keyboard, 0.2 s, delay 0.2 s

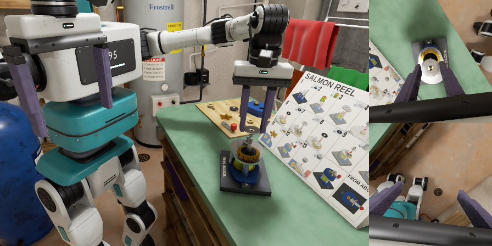R -194 186 397, 0 100 0, -53 0 -85, 128. L 183 291 555, 0 100 0, -99 0 14, 42. Base. Camera 476, 1 45 89, 100 -1 0

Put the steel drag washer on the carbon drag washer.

L> f11 x13
